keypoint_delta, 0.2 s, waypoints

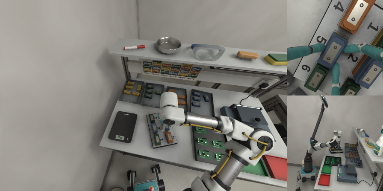R 146 670 212, 10 99 -6, -98 9 -17, 37, tips 0 -28 199, 19 13 198, -20 13 199. Base. Camera 737, 0 82 57, 100 0 0

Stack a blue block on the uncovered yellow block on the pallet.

R500500500504500501495501500t500498500i502502500m497502500 B500500500
